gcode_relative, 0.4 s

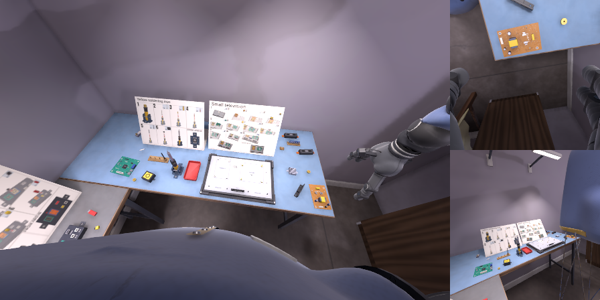R 499 -425 1042, 6 -4 -100, 99 -11 6, 145, tips 0 -85 177, 15 83 179, -15 83 179. Base. Head 14 54. Camera 124 9 1575, 57 14 -81, 24 -97 -1

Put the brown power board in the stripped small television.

G91 G1 X-12.1 Y-1.4 Z-110.8 A1.1 B2.6 C9.3 S116.7
M100 (thumb) 0.0 7.3 0.2
M100 (index) 0.0 -12.9 0.2
M100 (middle) 0.0 -12.9 0.2
